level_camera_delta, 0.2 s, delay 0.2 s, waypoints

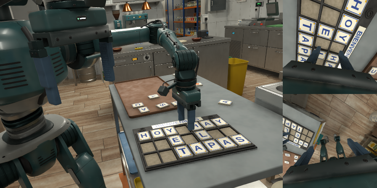R -108 102 337, 0 100 0, -59 0 -81, 110. L 118 346 607, 0 100 0, -27 0 96, 59. Base. Camera 404, -3 36 93, 100 9 0

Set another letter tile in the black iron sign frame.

R500500500500500500500 L490503564501493500500 B500500500
